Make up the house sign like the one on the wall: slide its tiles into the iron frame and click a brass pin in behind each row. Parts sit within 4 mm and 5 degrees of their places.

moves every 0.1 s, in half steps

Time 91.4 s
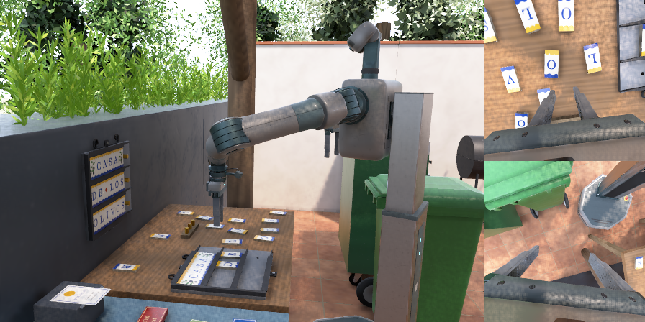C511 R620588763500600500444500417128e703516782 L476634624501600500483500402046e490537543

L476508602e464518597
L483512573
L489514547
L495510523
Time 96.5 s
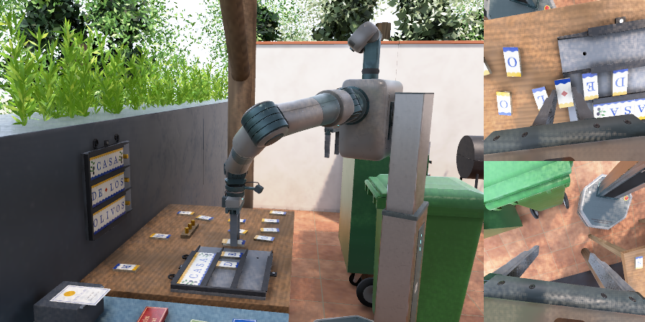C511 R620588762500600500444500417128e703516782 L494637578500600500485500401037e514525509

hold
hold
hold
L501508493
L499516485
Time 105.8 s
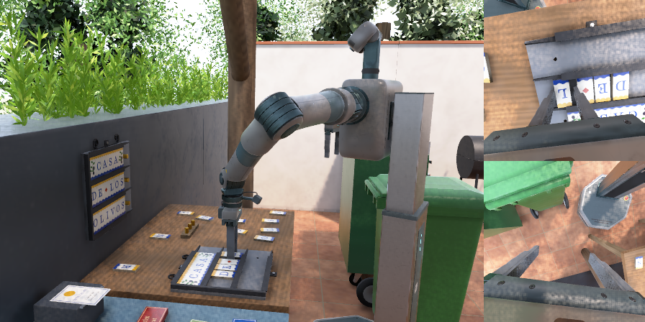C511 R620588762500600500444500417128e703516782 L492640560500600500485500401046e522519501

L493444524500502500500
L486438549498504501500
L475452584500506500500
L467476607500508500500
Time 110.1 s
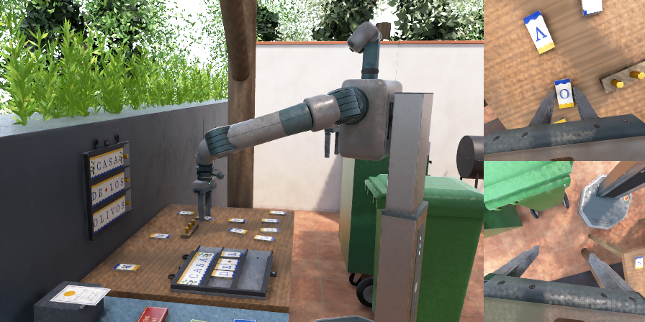C511 R620588763500600500444500417128e703516782 L460643664500600500457500410046e482547586

L501498497502500499460
L499498498500500500463
hold
hold
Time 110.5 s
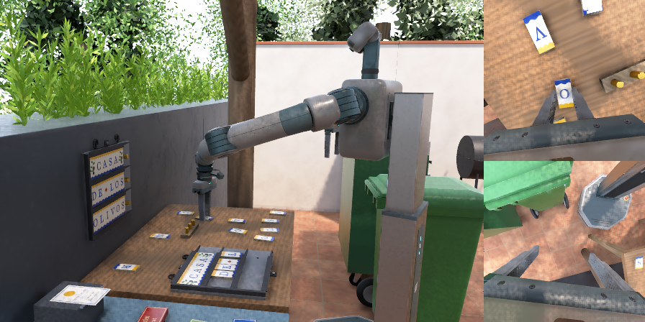C511 R620588763500600500444500417128e703516782 L460643664500600500457500410037e482547586

hold
hold
hold
L503480496
L505462493
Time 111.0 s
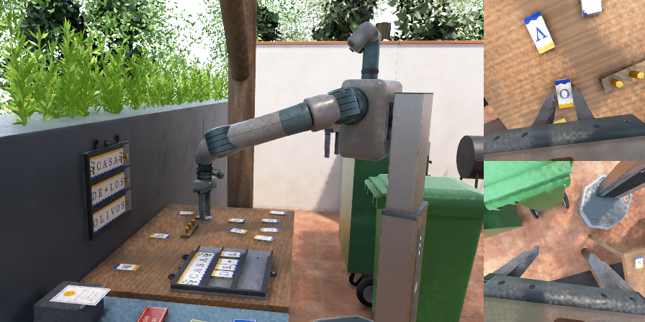C511 R620588763500600500444500417128e703516782 L460642663500600500457500410037e482547586

L514448467500498500500
L525448436500496500500
L538462402501492497500
L546480384501490497500e513478386
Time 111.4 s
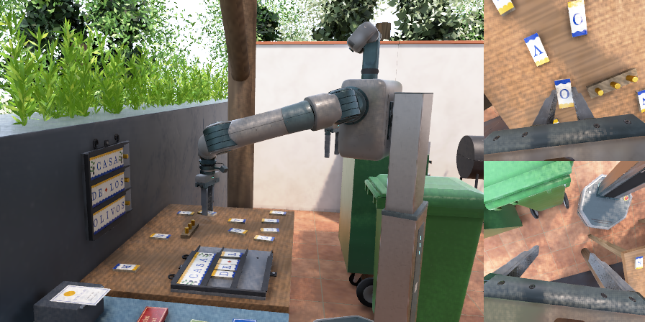C511 R620588763500600500444500417128e703516782 L464634652500600500460500408037e482542575

L549494373499488498500e520480382
L551498372499488498500e527480383
L551500372499486498500e534484383
L553498371499486498500e540480385
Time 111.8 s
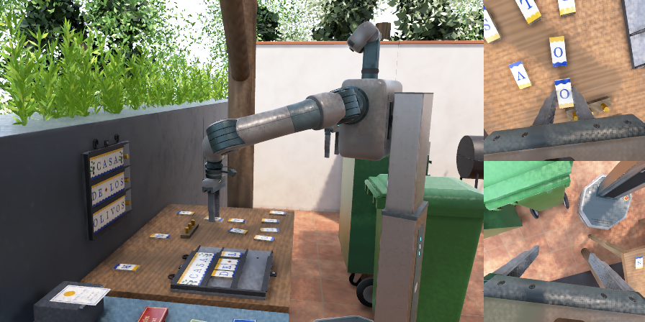C511 R620588763500600500444500417128e703516782 L473633630500600500467500406037e486539553

L553498371499488498500e545476386
L554498373500488500500
L552498374500488500500
L552500374500488500500
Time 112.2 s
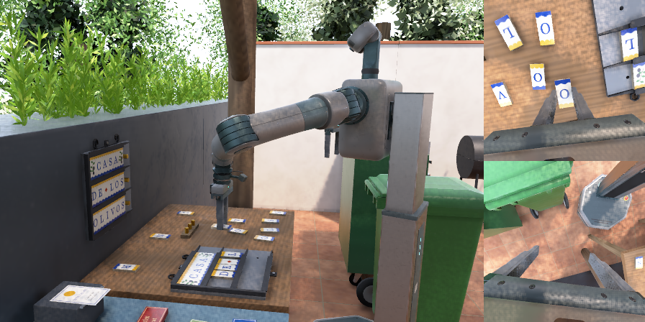C511 R620588762500600500444500417128e703516782 L482633607499600500474500403037e495534532

L551502372499488498500
L550504375499488498500
L546508384499488498500
L543512399499490498500
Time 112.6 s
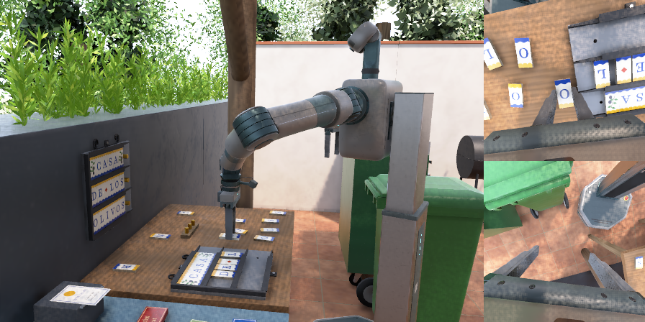C511 R620588762500600500444500417128e703516782 L491635586500600500481500402037e508528515

L533512423500492500500
L521510447
L511506471
hold
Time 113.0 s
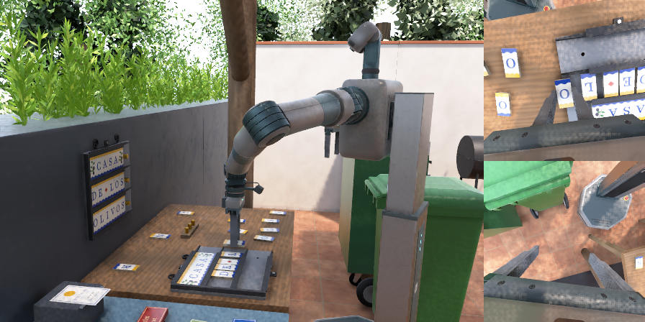C511 R620588762500600500444500417128e703516782 L494637577500600500484500401037e514524508

L503500496
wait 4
L503498501
hold
L503498501
hold
hold
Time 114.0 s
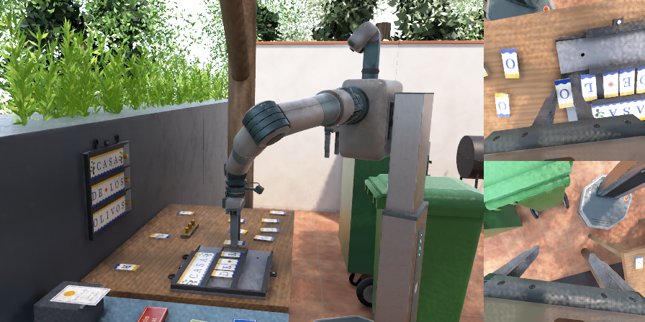C511 R620588762500600500444500417128e703516782 L494637577500600500484500401037e515524508

L501506493
L500516484
L499520473
L496516463
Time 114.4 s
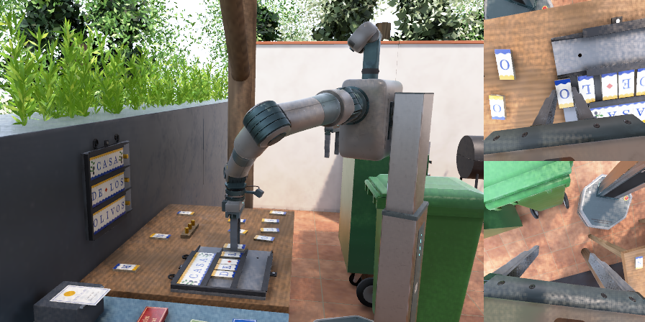C511 R620588762500600500444500417128e703516782 L494640574500600500484500401037e515524508

L496508455
L495502448
L493500445
L492498447
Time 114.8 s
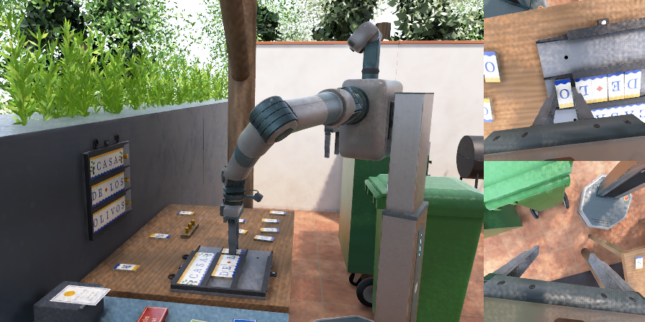C511 R620588762500600500444500417128e703516782 L493640565500600500484500401037e519521504

L494498455
L495498466500498500510
L498498480498500501509
L500498491
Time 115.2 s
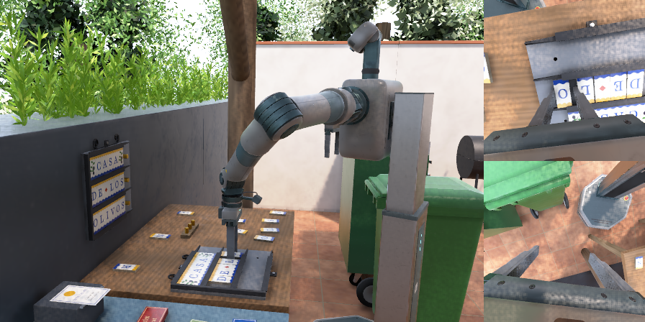C511 R620588762500600500444500417128e703516782 L492640560500600500484500401046e522519502

L501498497500500500500
L502500499
hold
hold
hold
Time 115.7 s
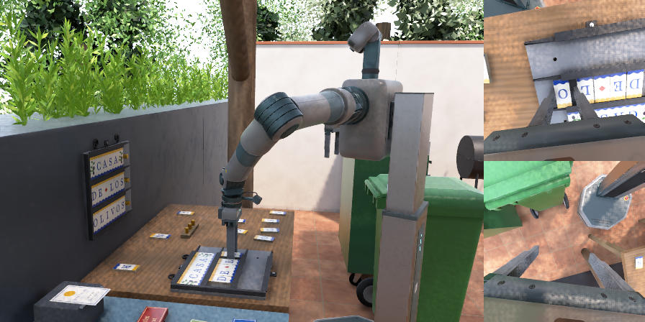C511 R620588762500600500444500417128e703516782 L492641560500600500485500401046e522519502

L503480501
L504464507
L515458535
L530466568
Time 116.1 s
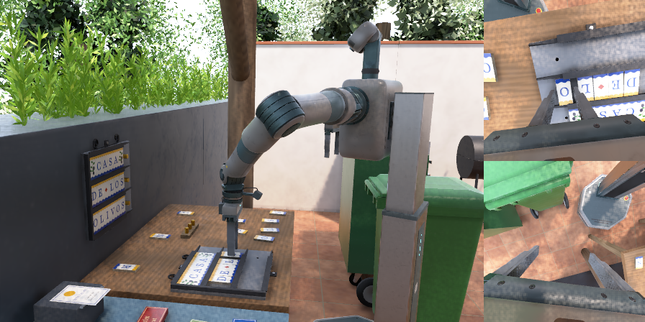C511 R620588762500600500444500417128e703516782 L492637561500600500485500401046e523518501

L543478600
L549490615
L552496620500498500500e432550562
L553498622
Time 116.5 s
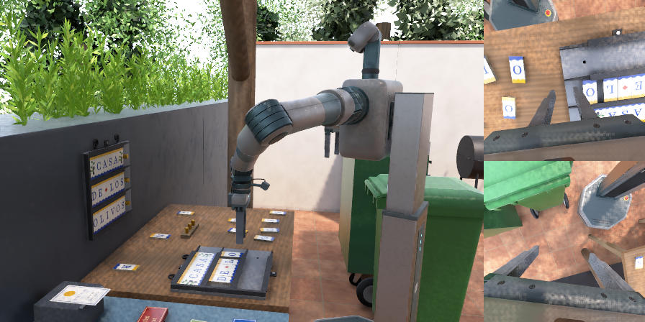C511 R620588762500600500444500417128e703516782 L500634581500600500485500401046e514524508

L551498623
L553498622
L554500623500498500500
L554498623
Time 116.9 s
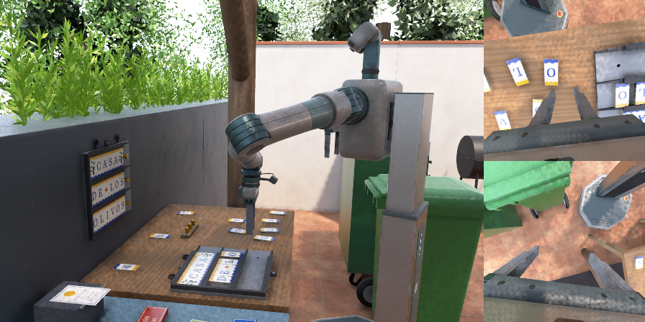C511 R620588762500600500444500417128e703516782 L509634602500600500486500401046e501535524

L554498623
L553498622
L553500622502498499500e451556636
L553500622
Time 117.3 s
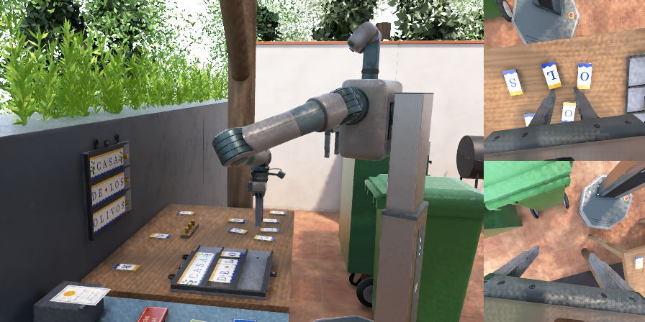C511 R620588763500600500444500417128e703516782 L517634622500600499486499401046e491547547

L553500622
L552502620
L549508610
L543512595e498538617
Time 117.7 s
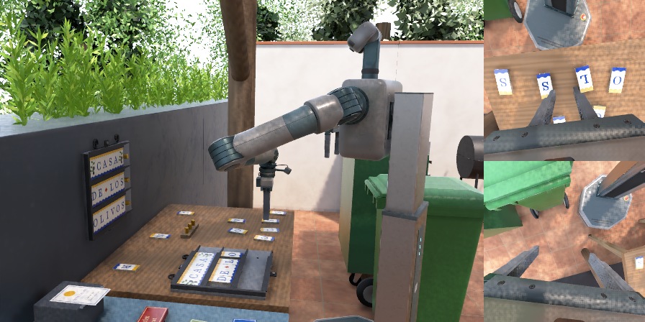C511 R620588763500600500444500417128e703516782 L527634646500600500487500401046e487556572

L532512571e501526589
L521510548e503516560
L512506526
hold
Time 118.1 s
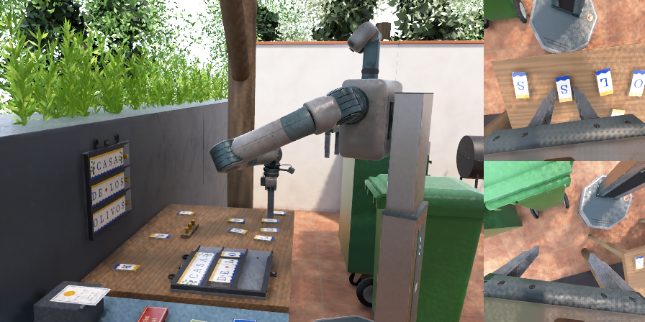C511 R620588763500600500444500417128e703516782 L532636656500600500487500401046e487560585

hold
L501498497500498500500
hold
hold
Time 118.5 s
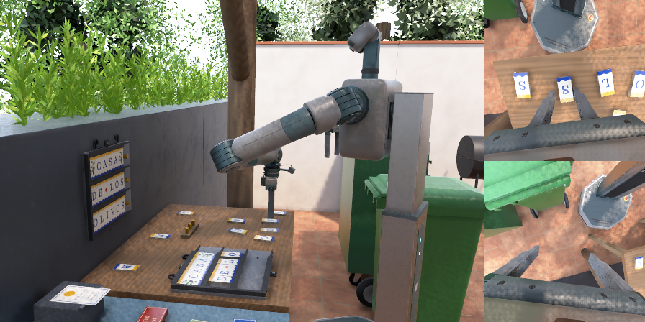C511 R620588763500600500444500417128e703516782 L532636657500600500488500401046e487560585

L500510496
L501520493503502501500
L501528493
L502530495
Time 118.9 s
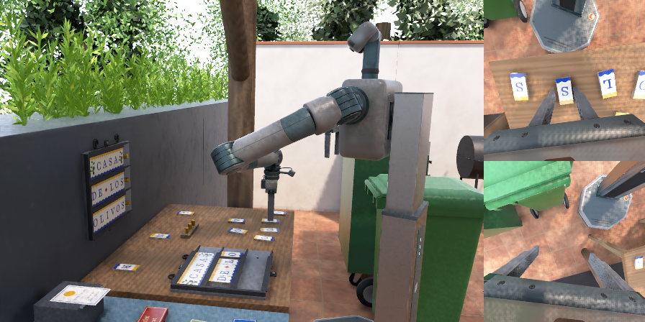C511 R620588763500600500444500417128e703516782 L532640656500600500487500401046e488561584

L503524496500500500500
L501516497
L500508500
hold
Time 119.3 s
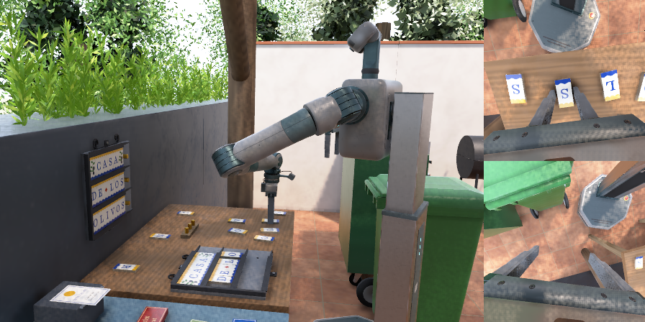C511 R620588763500600500444500417128e703516782 L532643656500600500487500401046e489563584

hold
L501498497500500500460
L501498497500500500460
L501498497500500500460
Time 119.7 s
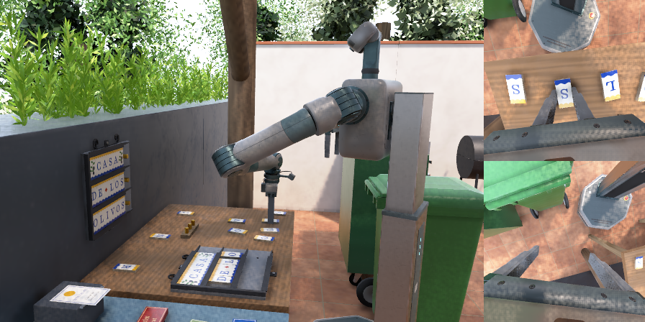C511 R620588763500600500444500417128e703516782 L532643656500600500487500401037e489563584

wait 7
L498498496
hold
hold
hold
L501482497
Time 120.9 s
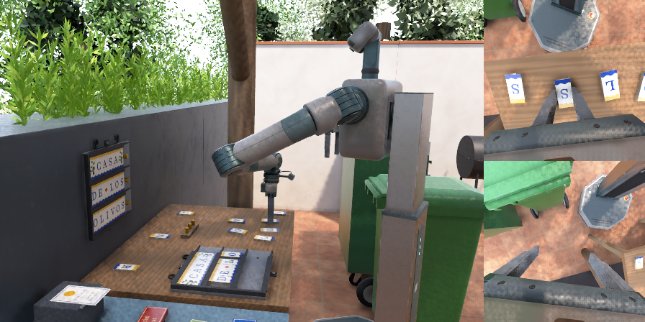C511 R620588763500600500444500417128e703516782 L532643656500600500487500401037e489563584

L498466492
L489450472
L477446444e484454442
L463460415e489448406
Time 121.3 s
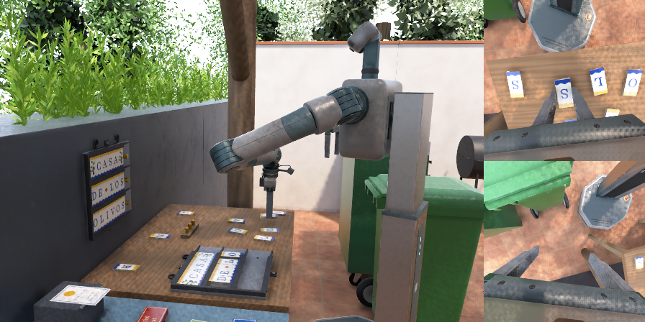C511 R620588763500600500444500417128e703516782 L530636652500600500487500401037e487559579

L451480394e500448379
L446494384500502500500e512450364
L446498381e522448360
L446498381e531446365
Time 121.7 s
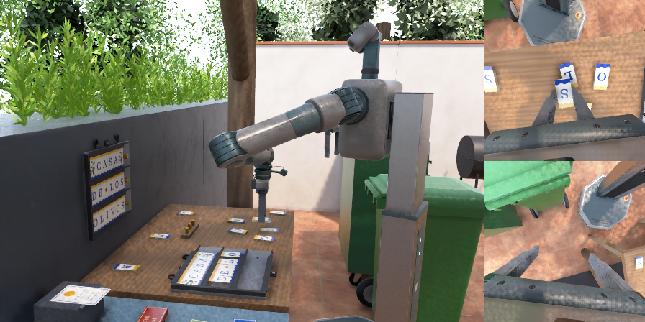C511 R620588762500600500444500417128e703516782 L520634630500600501486501401037e488549556

L446498381e540444369
L445500382e546440375
L445500382498502501500
L445500382
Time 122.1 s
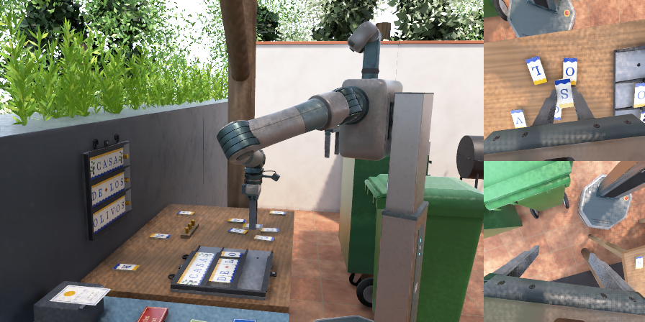C511 R620588762500600500444500417128e703516782 L510634610500600500486500401037e496539533

L445498382
L446500381
L446504384
L451510394
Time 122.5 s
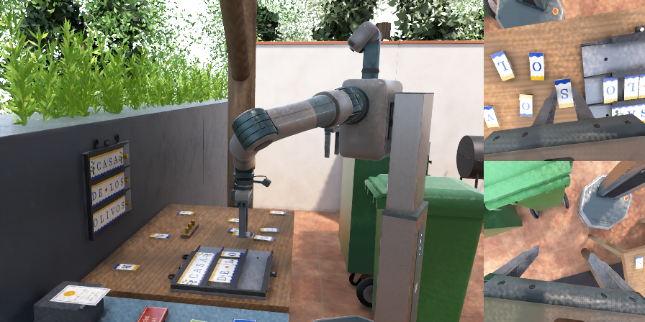C511 R620588762500600500444500417128e703516782 L500634589500600500485500401037e507529516

L456514408500502500500
L469512430
L479508452
L491504475
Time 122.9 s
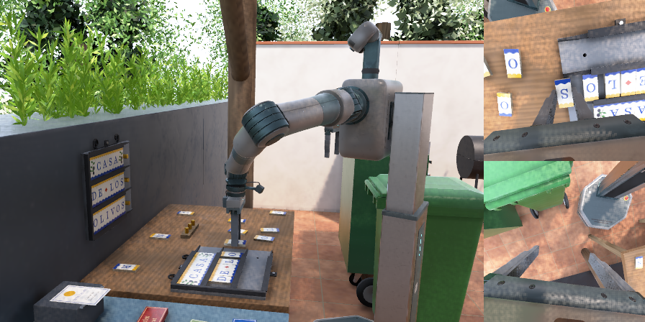C511 R620588762500600500444500417128e703516782 L494637578500600500485500401037e514524508

hold
hold
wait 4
L501498502
hold
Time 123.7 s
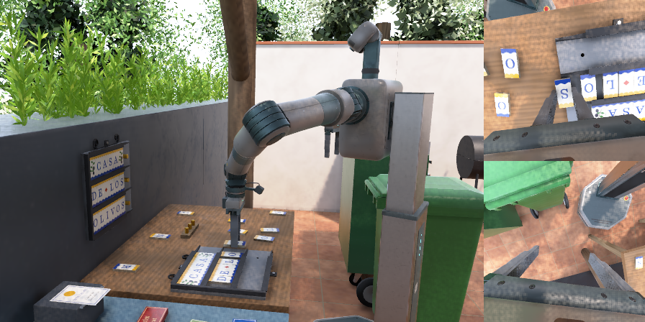C511 R620588762500600500444500417128e703516782 L494637577500600500485500401037e515524508

L503498501
hold
hold
L501508493
L499516485
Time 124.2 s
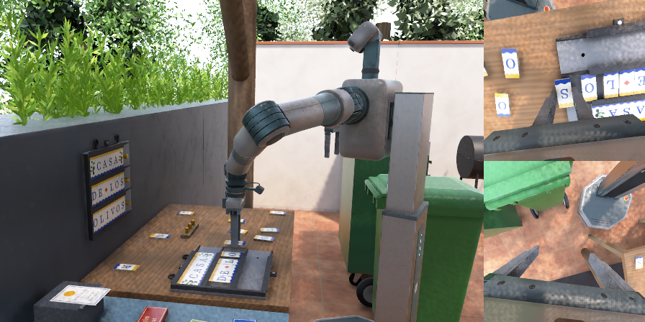C511 R620588762500600500444500417128e703516782 L494637577500600500485500401037e514524508

L497520474
L496516463
L495508453
L495502448
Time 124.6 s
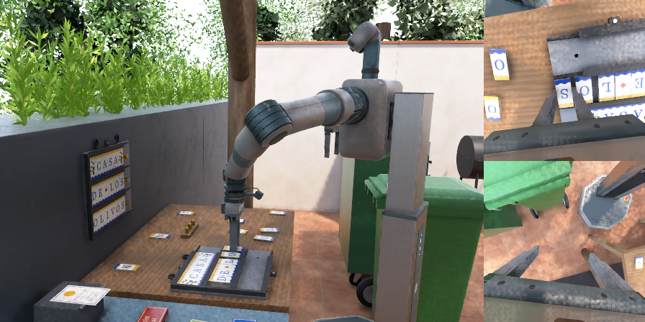C511 R620588762500600500444500417128e703516782 L493640572500600500484500401037e516523506

L493500445
L494498447
L493498454
L495498466500498500510
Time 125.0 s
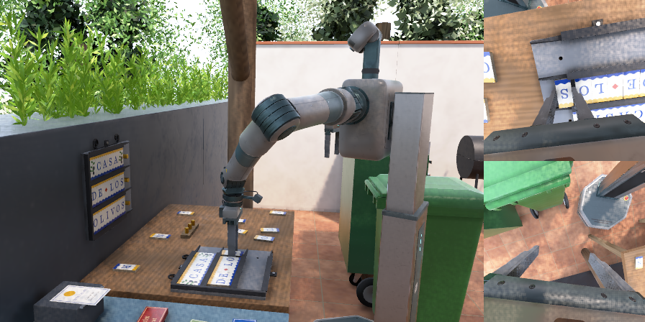C511 R620588762500600500444500417128e703516782 L492640562500600500485500401037e521520503

L498498480500500500509
hold
hold
L502500499
hold
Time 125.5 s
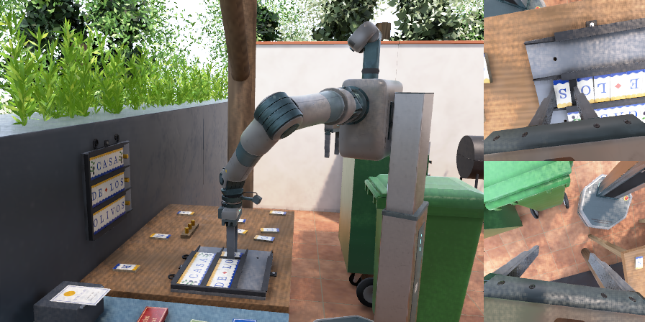C511 R620588762500600500444500417128e703516782 L492641560500600500485500401046e522519502

hold
L503496501488500502500
L503492501475500504500
L500488500467500507500
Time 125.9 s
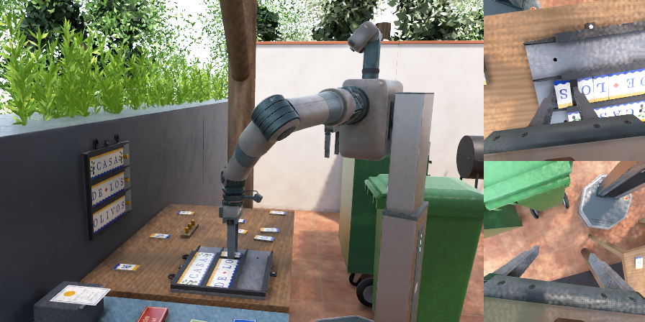C511 R620588762500600500444500417128e703516782 L492640560500600494485494401046e520520503

L497488495467500507500
L498492483477500504500
L497496474488500502500
L497496470
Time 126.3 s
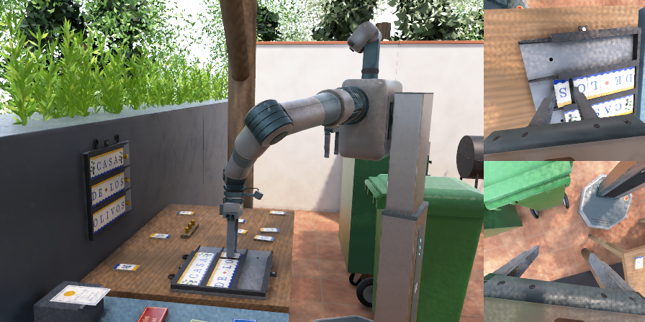C511 R620588763500600500444500417128e703516782 L491639557497598479485479403046e516524506

L498498471
L498498480
L500500487
hold
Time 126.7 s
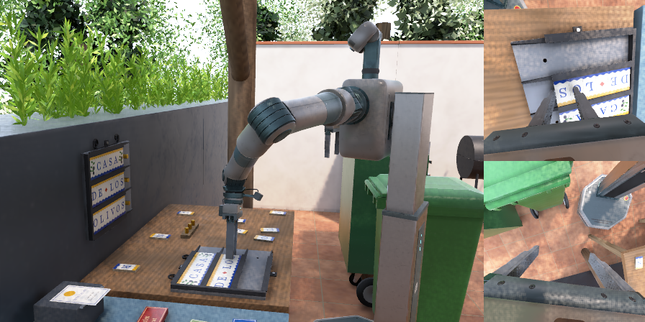C511 R620588762500600500444500417128e703516782 L491639554497598479485479403046e518522505

hold
hold
hold
L503484501511500499500
L502470512523500496500
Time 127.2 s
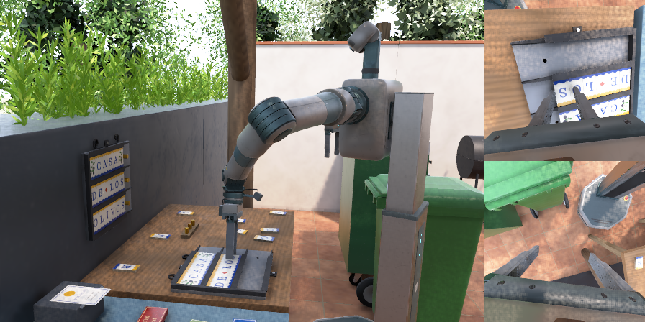C511 R620588763500600500444500417128e703516782 L491638554497598480485480403046e519521504

L505466547532498496500
L509474588534500495500
L511486617523502496500
L512494630512506498500
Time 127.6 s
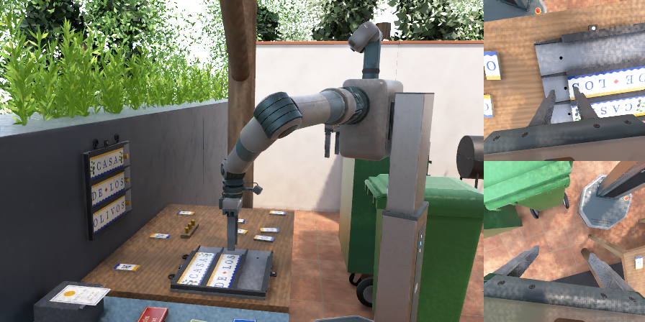C511 R621588762500600500444500417128e703516782 L492634566500600498485498401046e520519503

L511498633504510500500
L512500630502514499500e423550576
L514498629500516500500
L512496630500516500500
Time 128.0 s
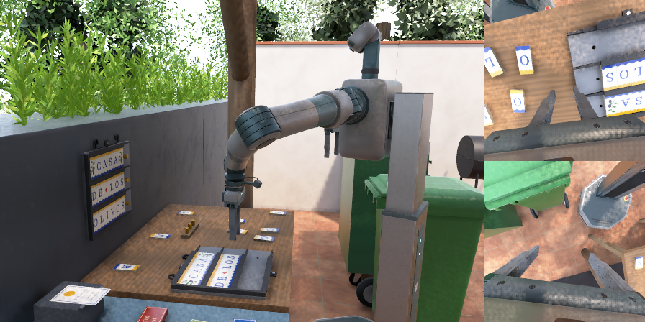C511 R620588762500600500444500417128e703516782 L494634590500600500477500403046e508528515

L514500629500516500500
L513504628500516500500
L512510619501516502500
L509512604501514502500
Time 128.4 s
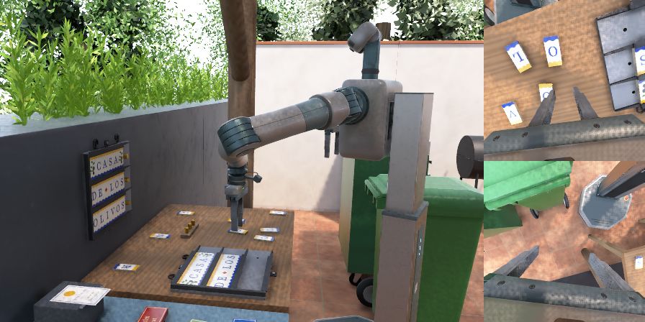C511 R620588763500600500444500417128e703516782 L496635613500600499468500405046e495537533

L508512578502510499500
L507510551502506499500
L504506525
hold
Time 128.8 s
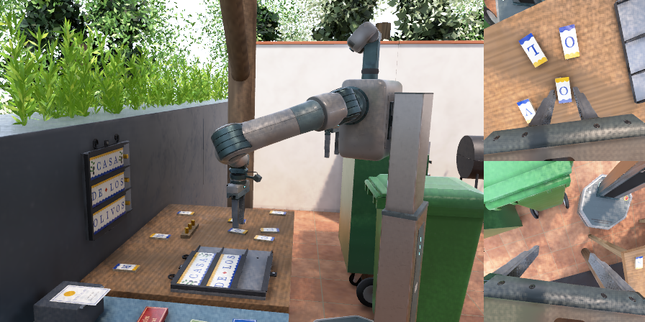C511 R620588763500600500444500417128e703516782 L497637624500600500463500407046e491542543

hold
L500498500
hold
hold
hold
L501498497
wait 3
